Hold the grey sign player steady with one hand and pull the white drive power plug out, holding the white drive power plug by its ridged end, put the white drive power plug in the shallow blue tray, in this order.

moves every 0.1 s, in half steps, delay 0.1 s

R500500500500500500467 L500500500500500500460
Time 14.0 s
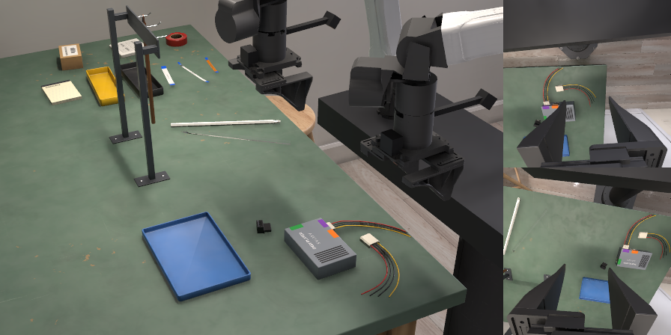C533 R518660554500600498547499412075 L571669499498600503547503412075

R510510489497500504500 L481506503504502501460
R523528473495500507500 L452512508508506503460
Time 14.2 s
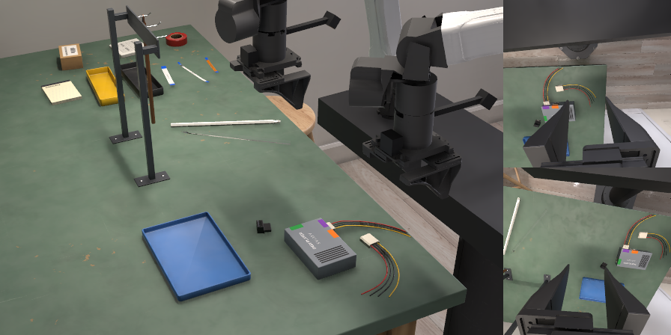C533 R518660554499600498547499412051 L570669499498600503547503412053

R540548456492502513500 L420524517513512506460
R552558442489504518500 L397536523518516511476
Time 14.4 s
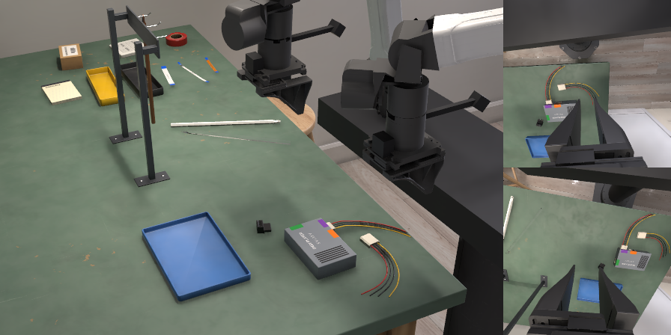C533 R521664550498600496547498412042 L566670500498600504544505410013

R557566437488504522500 L389546524520516512500
R557572439488504522500 L385550523521516510500
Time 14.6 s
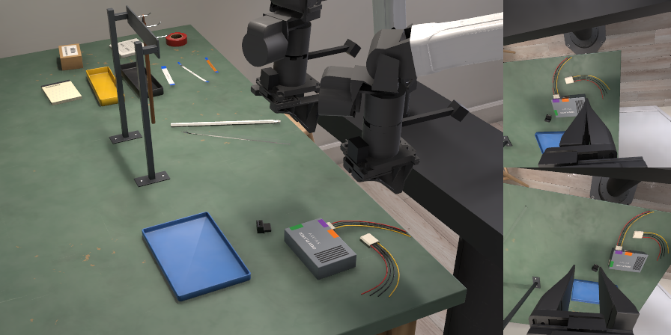C533 R527670544492599493546497411042 L556674502495599511539512408000

R552576442486504522500 L387556522521516510500
R550578444486504522500 L395560523521518510500
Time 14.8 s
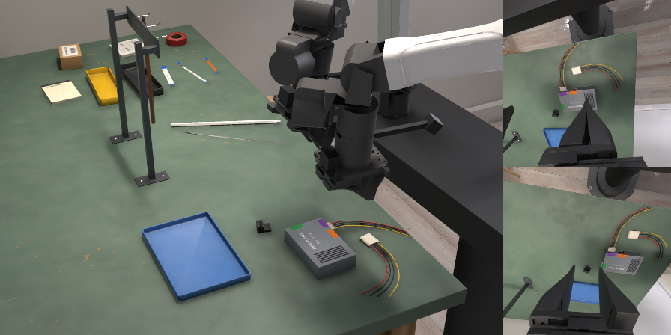C533 R532678538486598489546497411042 L545679505492598517533519408000

R541578448488504522500 L410566519519516507500
R530578454488504520500 L424570516517514507500
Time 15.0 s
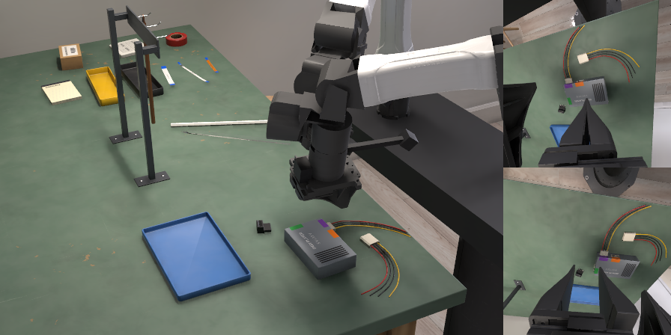C533 R537686532479597485545496411042 L535684507490596524527526407000

R512574464491502517500 L446568509515512505500
R500570476494502513500 L464562506513510504500
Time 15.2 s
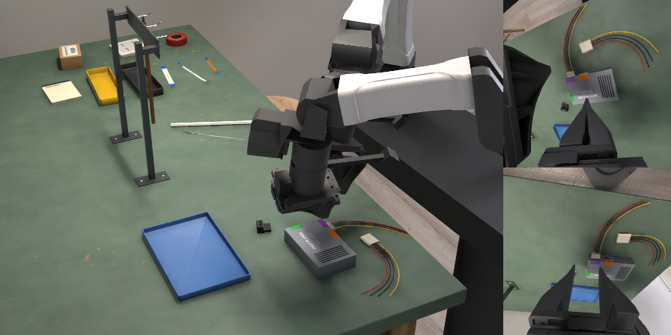C533 R540692528472594480544494410042 L529690508488595529522531408000

R496552489 L477546504510508504500
R498530498501502504500
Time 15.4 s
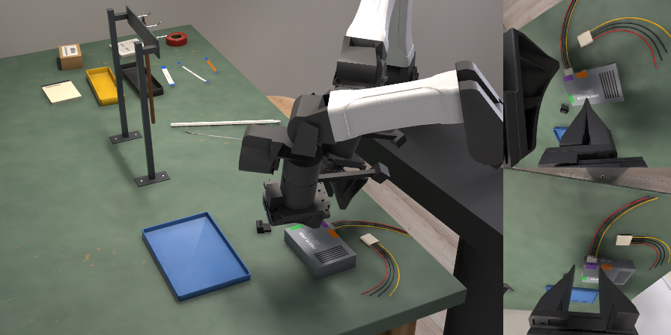C533 R539698525469592478544494411042 L526696509489594533519535408000

hold
hold
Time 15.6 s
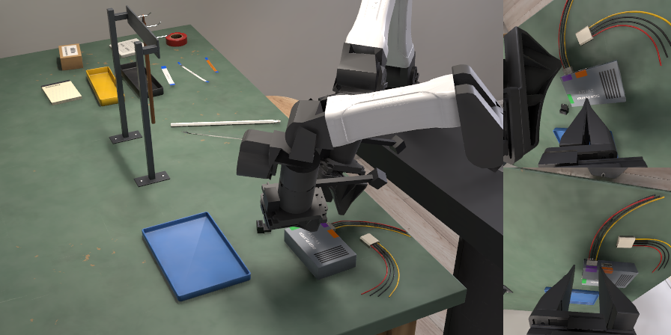C533 R539699525468592478544494410042 L525697509488593534518536408000

R500512502 L494510501
R500516500 L488514510508500501500
R499522496 L482518521512502502500
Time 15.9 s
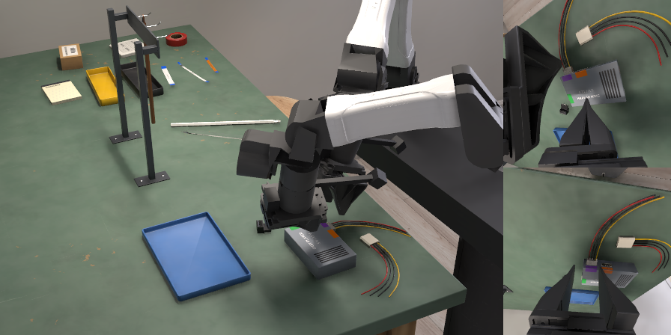C533 R539699525468592478544494410042 L525697509488593534518536408000

R497526493 L479522527514502502500
R497526493502500502500 L480526525514500502500
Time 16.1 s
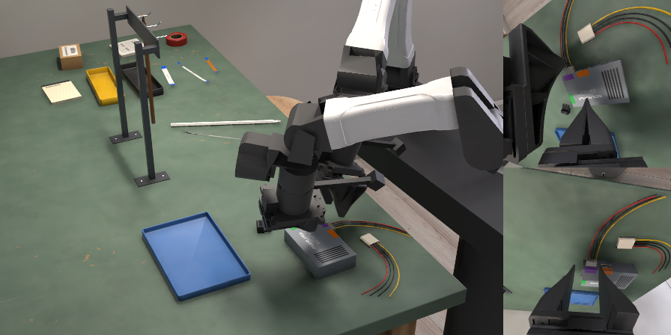C533 R539701524468592478544495410042 L524698511488592537517539409000

R495524491 L484528522514500502500
R495524491 L489530514
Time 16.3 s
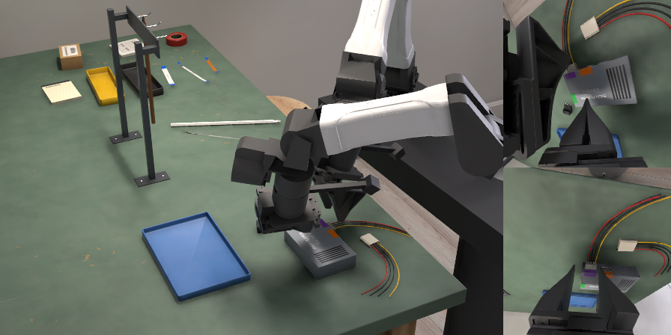C533 R539703524468592479544495411042 L523700513488591541517542411000

R495524493 L508546503501502496500
R495520493500498502500 L527566486490500486500
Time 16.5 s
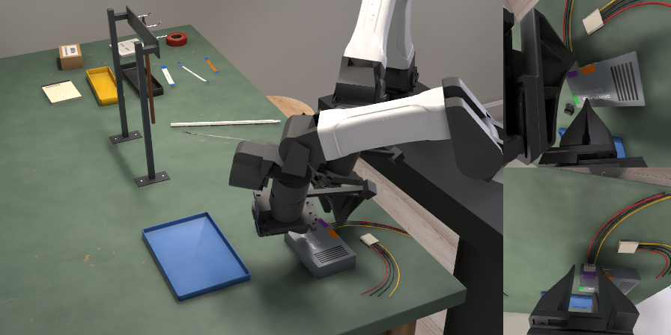C533 R538705523468592479544495411042 L521701514486589543516545412000

R495518493 L542584479483502481500
R497516495 L548600466478502476500
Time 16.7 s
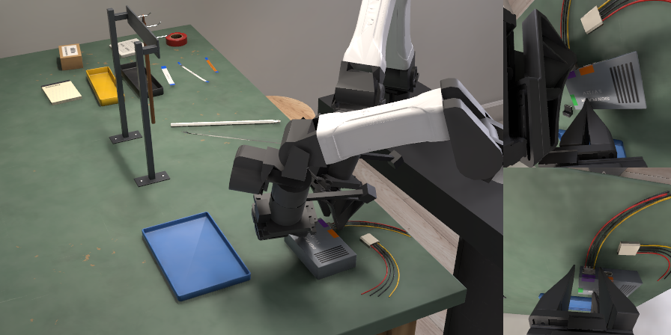C533 R538706523468592479544495411042 L522703514487589543516545412000

R498514498502498500500 L553602464478502476500
L552602466
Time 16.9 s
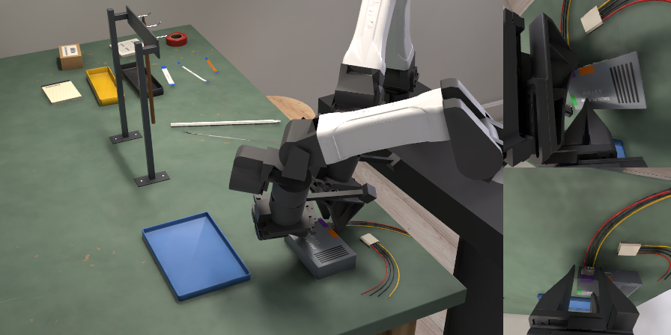C533 R538707522468592478545495411042 L522703514487590543516544412000

hold
hold
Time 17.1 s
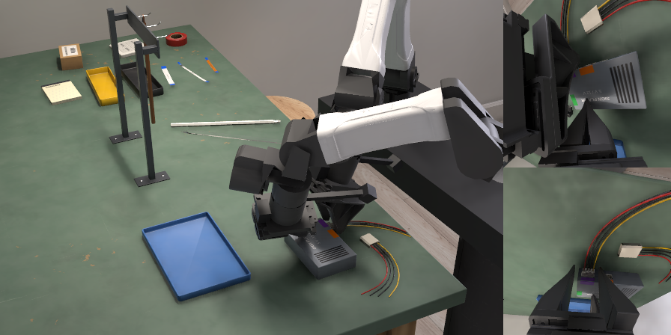C533 R538708522468592479545495411042 L522704514486589543516544412000

R497502495502500500496 L549620451471502477500
R495502495502500498490 L545640437465500478500
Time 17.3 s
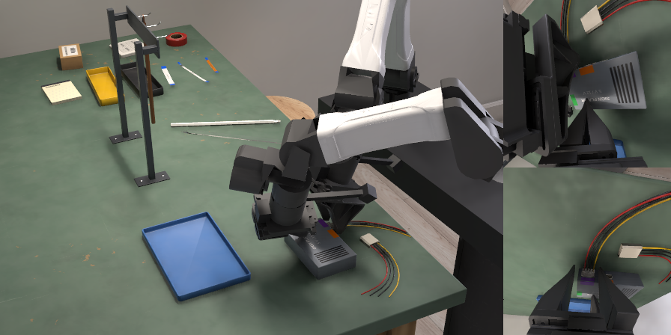C533 R538708522468592479545495411042 L522704514486589543516544412000

L544656428459500481500
R496502497 L541672416454500482500
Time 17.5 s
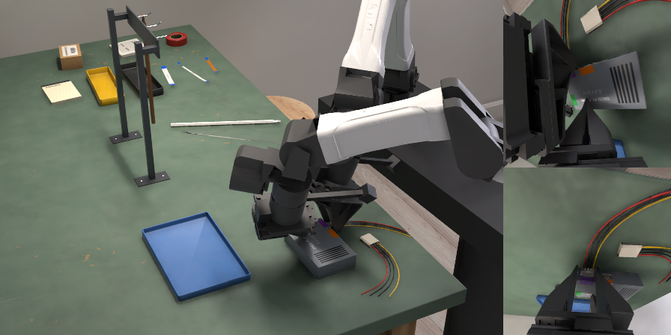C533 R537708522468592479544495411032 L521704513486590542516544412000

L541674414452500482500
R498504500502500500468
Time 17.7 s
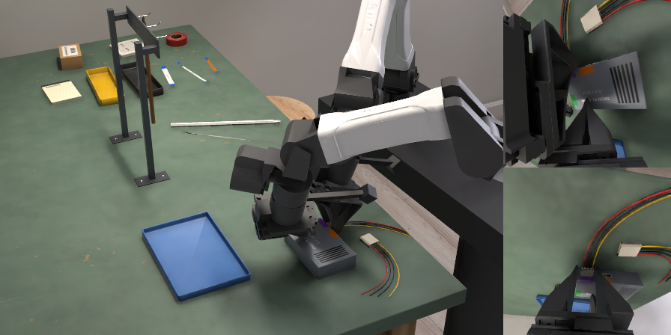C533 R537708522468592479545495411032 L521704513486590542516544412000

hold
hold
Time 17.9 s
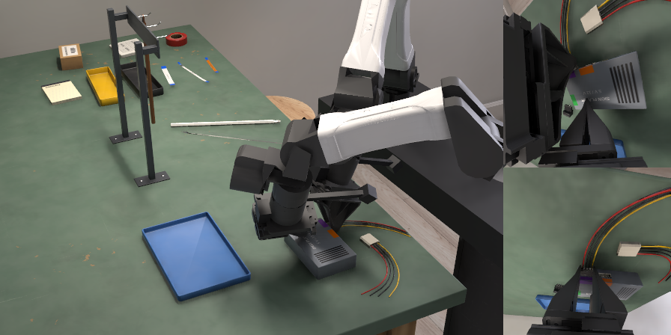C533 R537708521468592479545495411021 L521704513486590542516544412000

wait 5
R532510526512496488500 L532684406448498485500
R563516549518494477500 L525692399445498487500
R579520570524502467500 L523694398445498489500
R593522585527506462500
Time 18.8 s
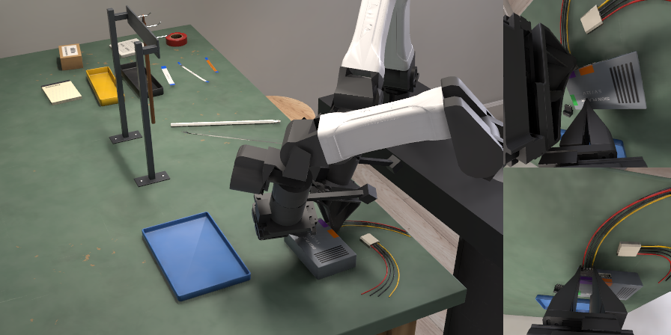C533 R539708522469593479545495411020 L521704513486590542516544412000

R595524589535486463500
R592524591538466466500
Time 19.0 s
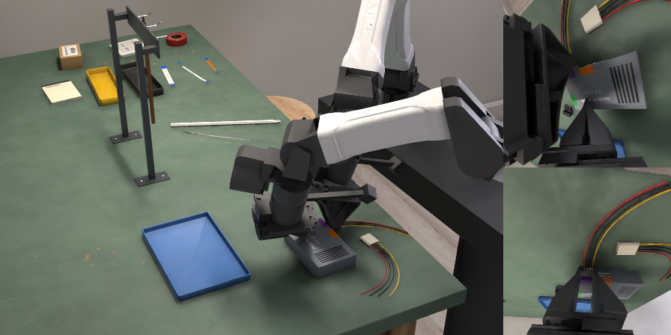C533 R539708521469593479542493409020 L521704513486590542516544412000

R591522588535484463500
R591522588529510460500
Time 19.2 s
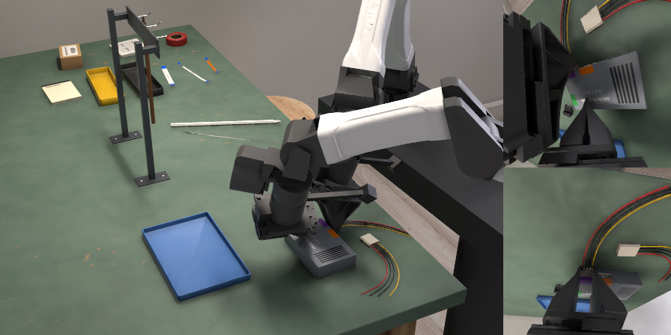C533 R539708522470593478547495412020 L521704513486590542516544412000

R591522588533494463500
R589522588540470466500
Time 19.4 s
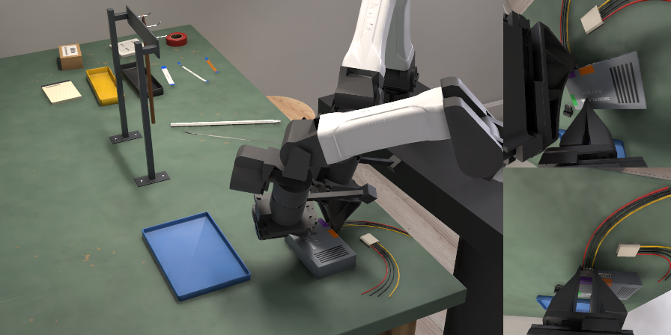C533 R539708522470593478543493410020 L521704513486590542516544412000

R589522588537484464500
R589522586531510461500
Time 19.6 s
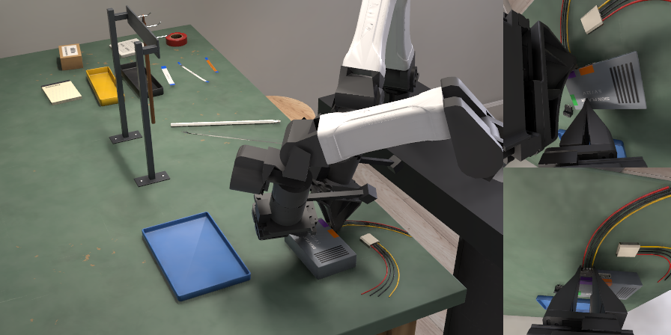C533 R539708522470593478547495412020 L521704513486590542516544412000

R589522586533494463500
R589524588538470466500
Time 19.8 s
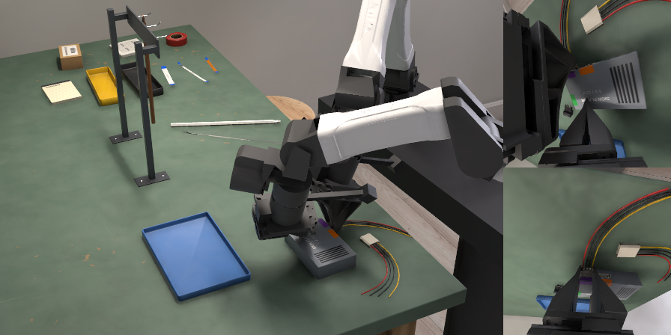C533 R539708522469593478543493410020 L521704513486590542516544412000

R589524588537484464500
R587522586531510461500
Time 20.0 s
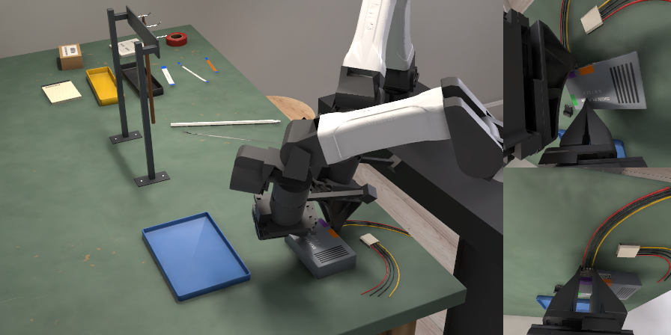C533 R540708522470593478547495412020 L521704513486590542516544412000

R587522586533496463500
R587524586538468466500
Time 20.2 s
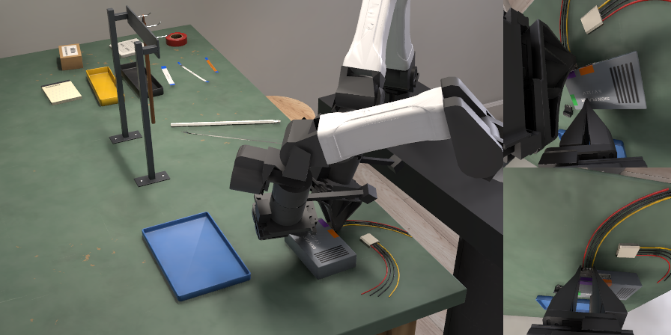C533 R540708522470593479543493410020 L521704513486590542516544412000

R587524588538474466500
R585522585535494463500
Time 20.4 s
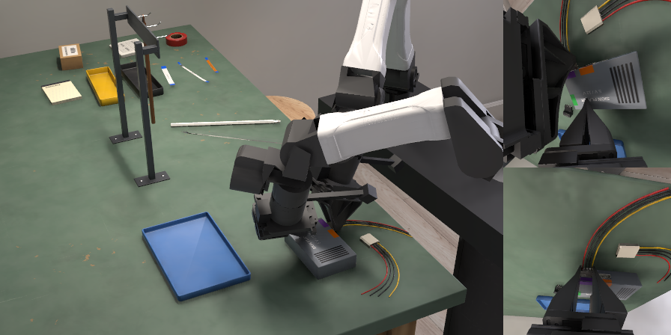C533 R540708522470593478548495412020 L521704513486590542516544412000

R585522583533500463500
hold
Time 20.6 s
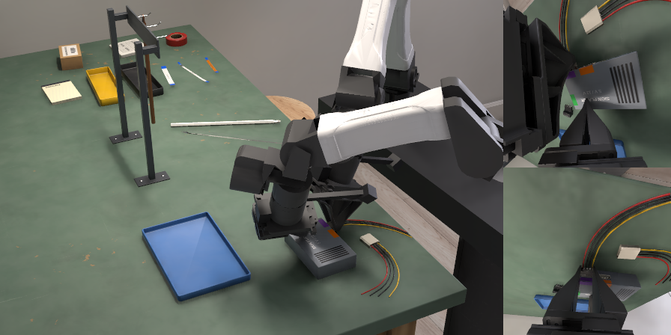C533 R540708522470593478547495412020 L521704513486590542516544412000

R579524582
hold
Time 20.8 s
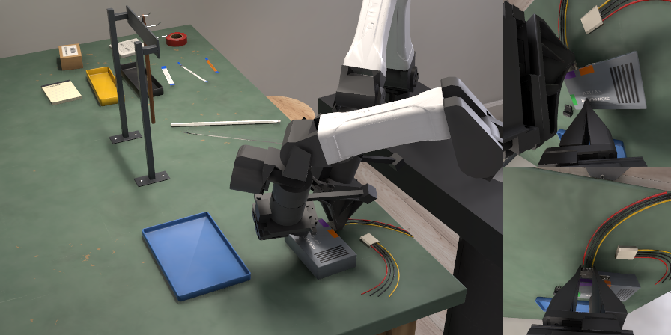C533 R541708523471593479546494411020 L521704513486590542516544412000

hold
hold
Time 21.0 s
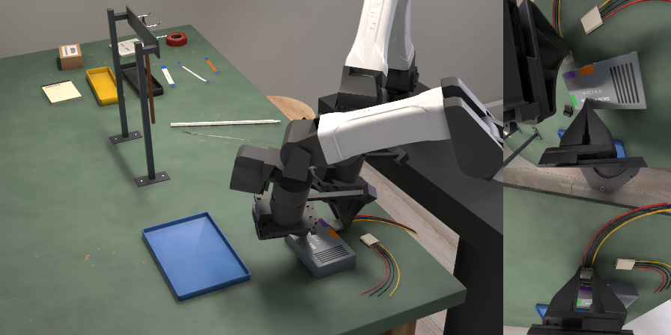C533 R545709527478596484547496412020 L521704513486590542516544412000

hold
hold
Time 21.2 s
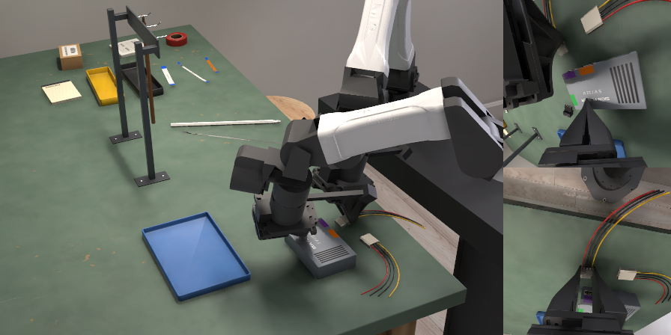C533 R547710530481597488548498412020 L521704513486590542516544412000

R496502497500500500500
R472496475490504511500
R481498481491512507500
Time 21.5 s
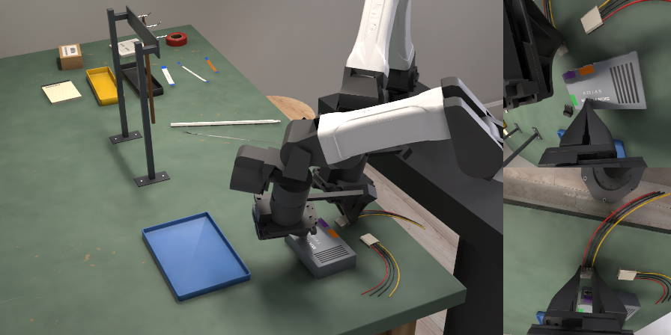C533 R547710530480597487547498412020 L521704513486590542516544412000

R500502498496516497500
R507504507505496497500
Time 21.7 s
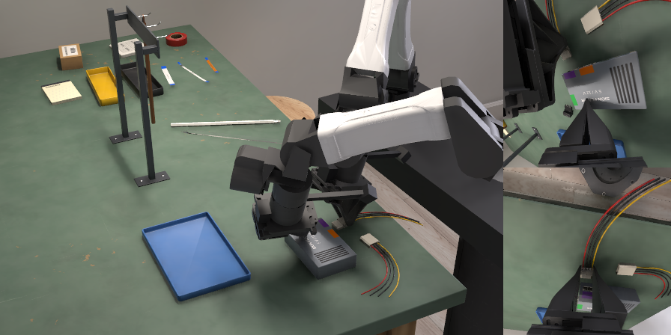C533 R545709527477596485545497411020 L521704513486590542516544412000

R505502509508474499500
R503502509504492499500
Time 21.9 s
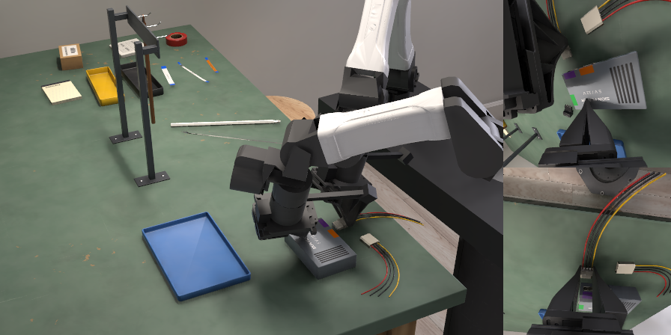C533 R545709527478596485544496410020 L521704513486590542516544412000

R502502502497522495500
R504502501499518496500
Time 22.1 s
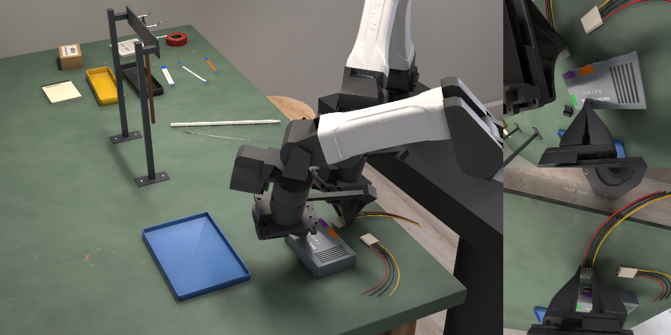C533 R545709528478596485550498413020 L521704513486590542516544412000

R503502505502496498500
R503502505504488499500
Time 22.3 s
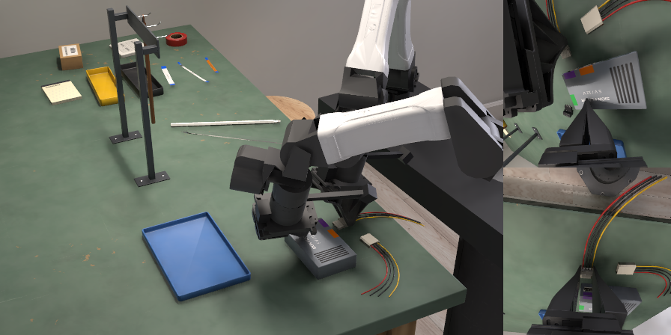C533 R545709528478596486543496410020 L521704513486590542516544412000

R501502504
hold
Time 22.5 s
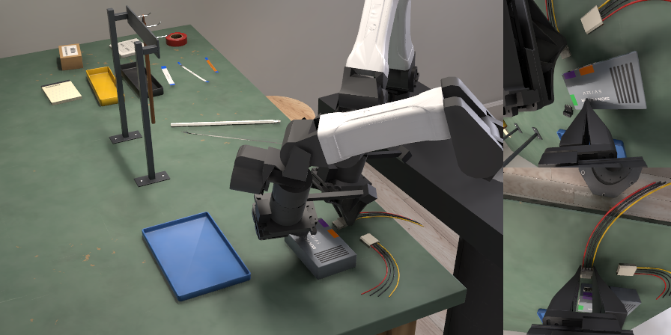C533 R545709528478596485546497411020 L521704513486590542516544412000

hold
R494468501500510498500 L522654415453498490500
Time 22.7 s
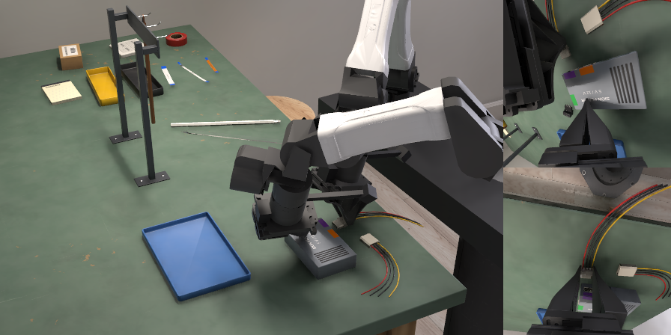C533 R545709528478596486547498412020 L521704513486590542516544412000

R482434499498524500500 L519616432463498492500
R455410490494534501500 L519580448471498493500
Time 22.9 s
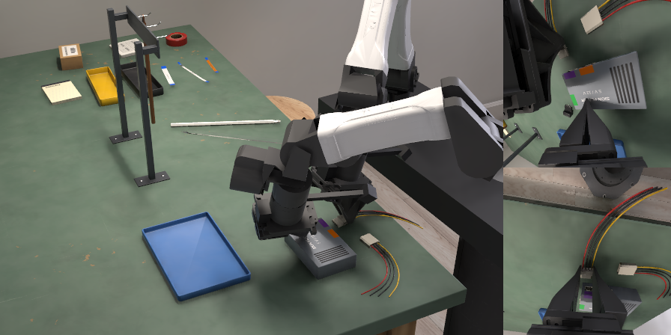C533 R545707529478597488543498410020 L521704513486589542516544412000

R428406484491540503500 L516542464481498495500
R404418480491542505500 L516504478488500496500
